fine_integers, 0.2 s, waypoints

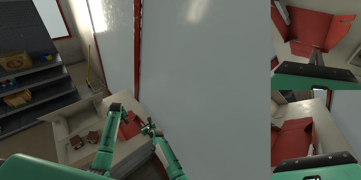R 608 62 18, 62 53 -58, 68 -73 5, 3. L 568 219 72, 16 -3 -99, -68 72 -13, 4. Base. Head 12 44. Camera 134 18 865, 70 15 -70, 21 -98 0
60838,6155,1807,-23731,-9633,-12512,274,56833,21923,7225,-11170,27878,-1368,413,0,0,0,2096,7695

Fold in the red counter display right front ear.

60841,6081,1497,-23756,-9661,-12545,0,58849,23164,8010,-12888,27453,-661,2237,-7,7,0,2091,7702
